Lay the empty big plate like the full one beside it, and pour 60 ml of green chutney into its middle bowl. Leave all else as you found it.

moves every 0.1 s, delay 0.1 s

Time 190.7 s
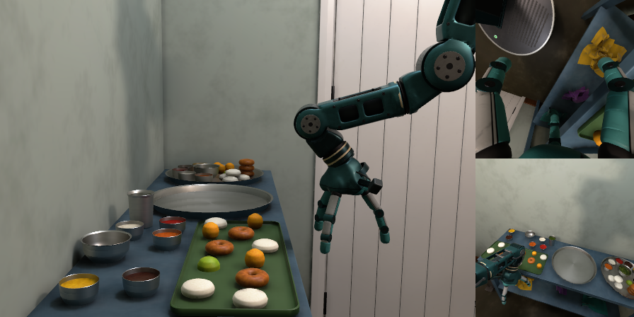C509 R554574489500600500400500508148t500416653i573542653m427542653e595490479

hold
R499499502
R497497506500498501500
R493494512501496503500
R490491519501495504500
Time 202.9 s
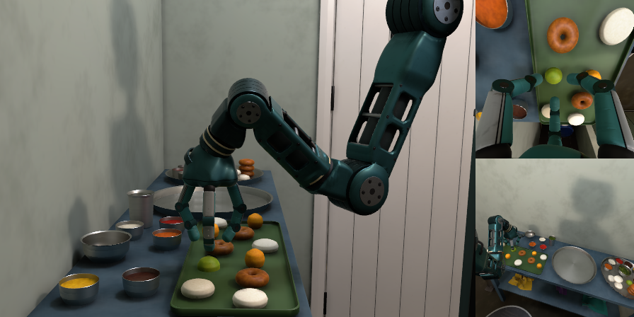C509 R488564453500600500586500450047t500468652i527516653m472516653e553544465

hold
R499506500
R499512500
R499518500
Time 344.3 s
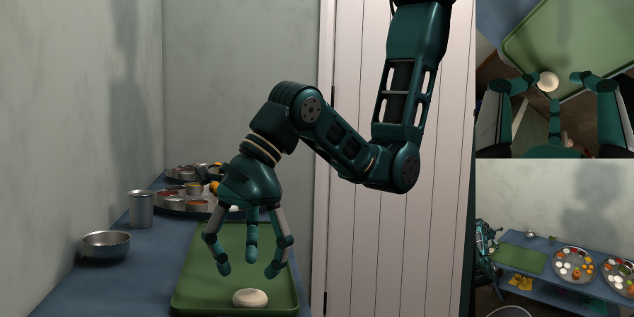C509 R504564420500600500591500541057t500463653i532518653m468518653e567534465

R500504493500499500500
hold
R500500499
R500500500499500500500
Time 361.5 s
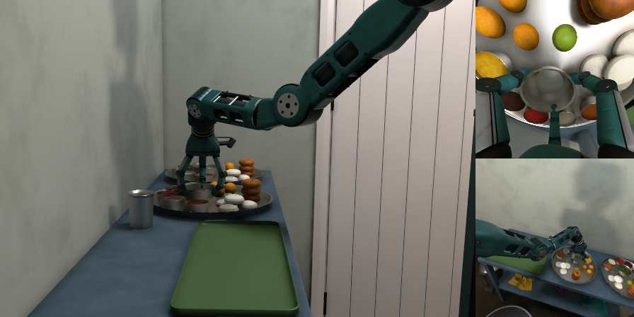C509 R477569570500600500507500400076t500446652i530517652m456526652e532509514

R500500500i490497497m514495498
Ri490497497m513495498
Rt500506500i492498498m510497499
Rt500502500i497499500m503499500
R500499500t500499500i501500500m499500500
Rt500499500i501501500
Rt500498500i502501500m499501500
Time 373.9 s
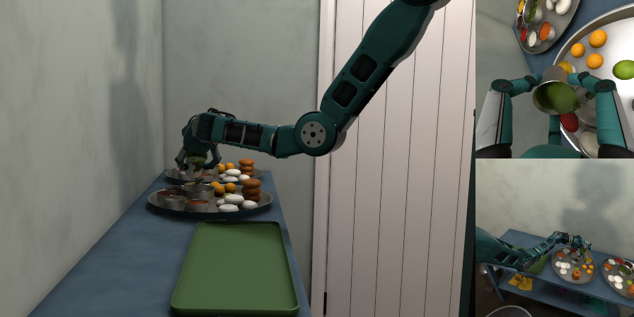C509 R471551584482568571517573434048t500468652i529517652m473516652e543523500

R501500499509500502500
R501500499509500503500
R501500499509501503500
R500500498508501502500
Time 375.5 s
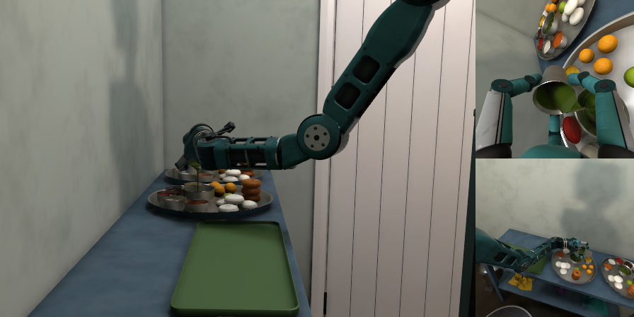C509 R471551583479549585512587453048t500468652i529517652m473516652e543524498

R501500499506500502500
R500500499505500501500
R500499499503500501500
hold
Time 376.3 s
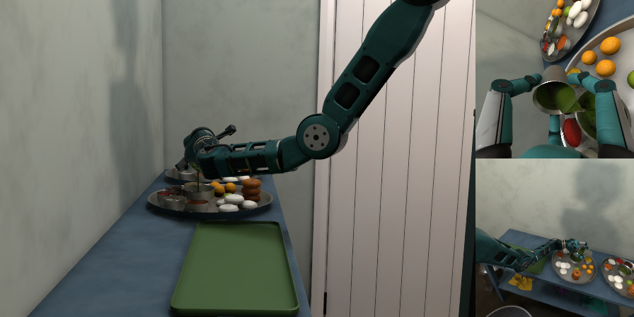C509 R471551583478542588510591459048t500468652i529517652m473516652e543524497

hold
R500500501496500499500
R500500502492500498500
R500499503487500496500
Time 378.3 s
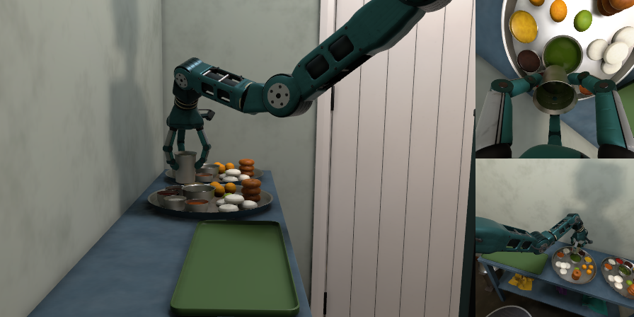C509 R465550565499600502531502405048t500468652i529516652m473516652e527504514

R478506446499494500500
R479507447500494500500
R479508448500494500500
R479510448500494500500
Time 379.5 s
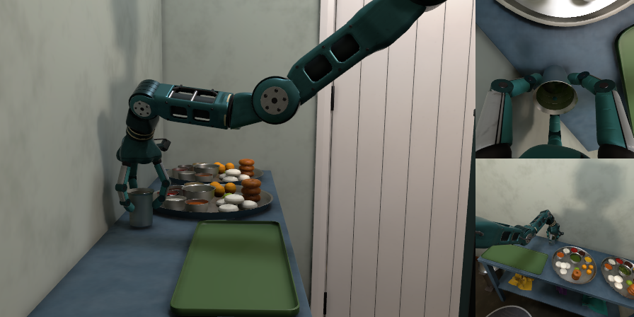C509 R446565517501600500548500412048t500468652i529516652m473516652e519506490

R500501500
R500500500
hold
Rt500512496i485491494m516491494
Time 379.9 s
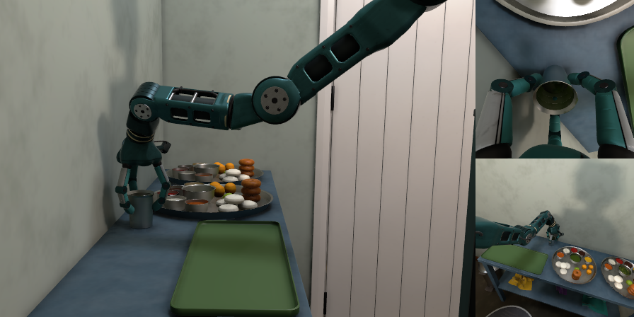C509 R446566518500600500548500412048t500468652i529516652m473516652e519506490

Rt500504499i495497499m505497499
R500499501t500499500i501500500m499500500
Rt500499500
R500499500t500498500i501501500m499501500
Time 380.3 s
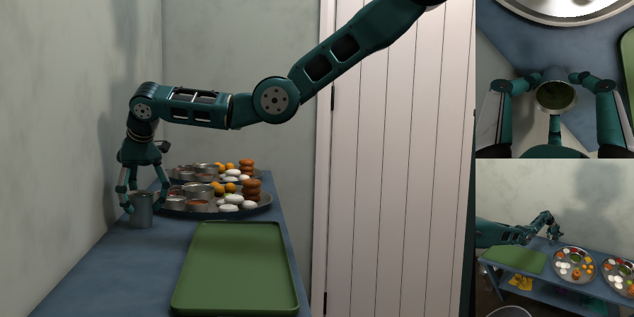C509 R446566518500600500548500412051t500466652i530517653m471517653e519506490

R500498500t500498500i502501500m498501500
R501498500t500494500i505503500m494503500
R501498500t500489500i509505500m490506500
R500498500t500485500i513507500m487508500
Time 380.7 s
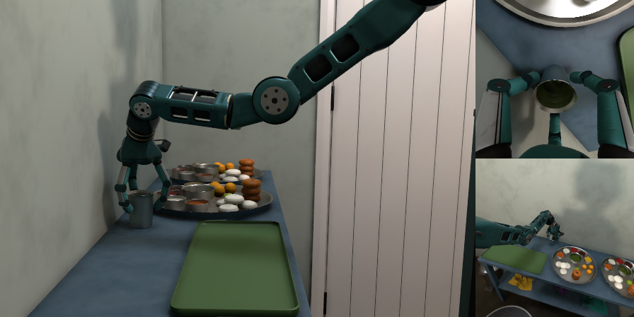C509 R446565518500600500548500412060t500461652i534519653m467519653e519506490

R499492500t500487500i512507500m488507500
R500485500
R500474500
R501465500
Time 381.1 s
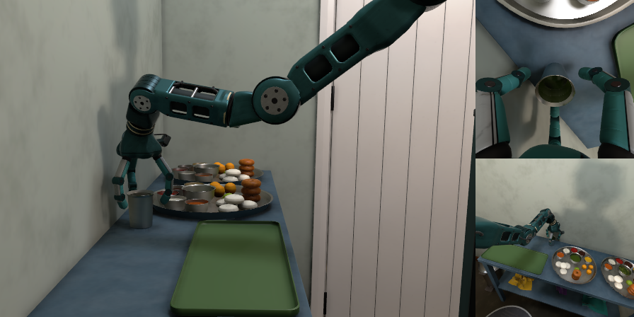C509 R446561518500600500548500412089t500447652i546527653m454526653e519506490

R502460499
R505462498
R510467497
R516472496
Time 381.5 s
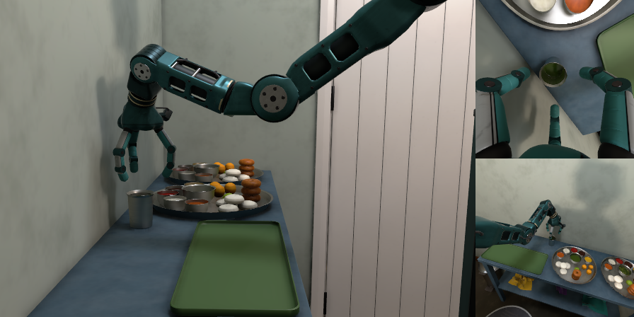C509 R447545517500600500548500412091t500446652i547527653m454527653e518505490

R523478493
R527483492
R532488491
R533492490
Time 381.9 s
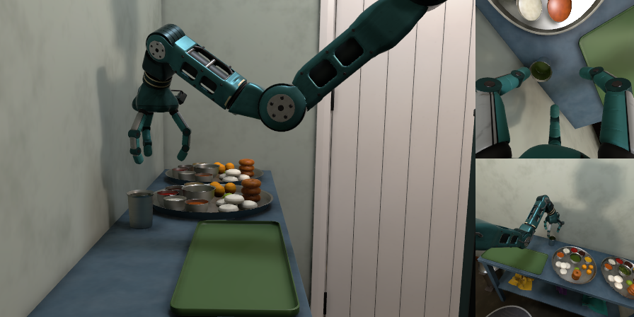C509 R457536515500600500548500412091t500446652i547527653m454527653e522509489

R527496492
R519499495
R510500498
hold
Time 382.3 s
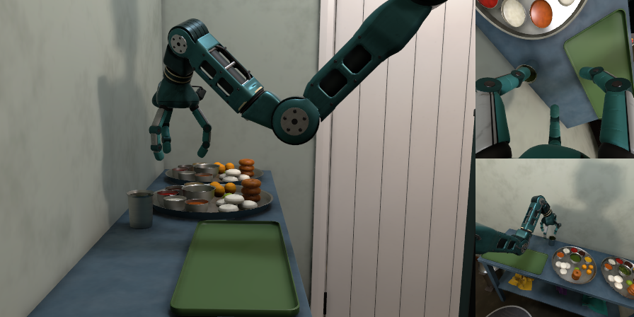C509 R467534512500600500548500412091t500446652i547527653m454527653e528515487

R499500500500500500500
R499500500
hold
hold
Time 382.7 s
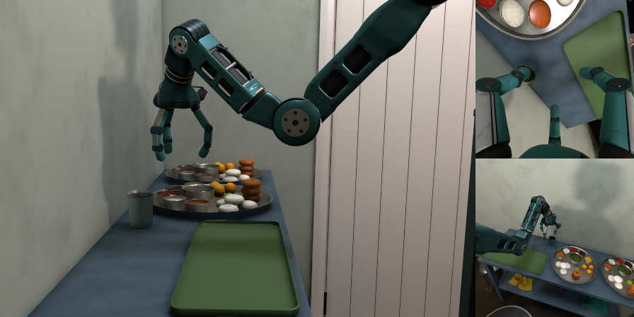C509 R467534511500600500548500412091t500446652i547527653m454527653e528516487

hold
hold
hold
hold
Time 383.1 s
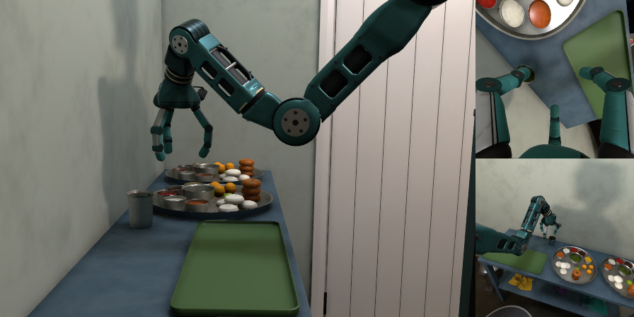C509 R467534512500600500548500412091t500446652i547527653m454527653e528516487

hold
hold
hold
hold
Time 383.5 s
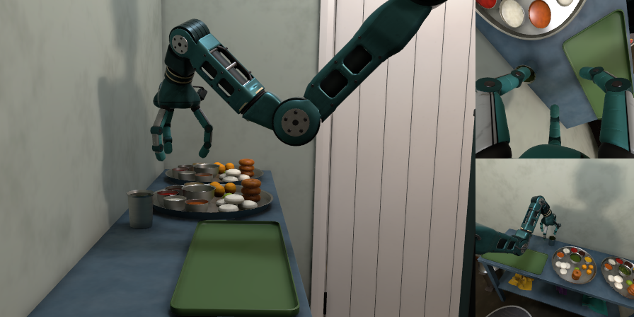C509 R467534512500600500548500412091t500446652i547527653m454527653e528516487

hold
hold
hold
hold
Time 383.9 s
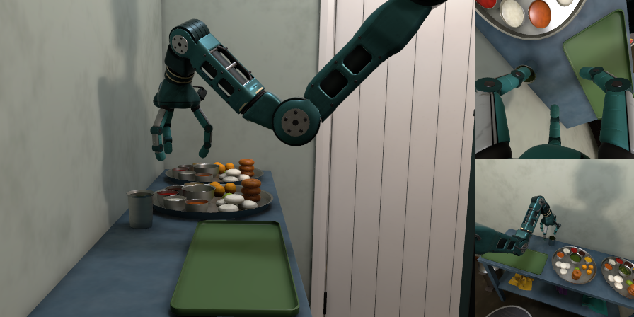C509 R467534512500600500548500412091t500446652i547527653m454527653e528516487

done
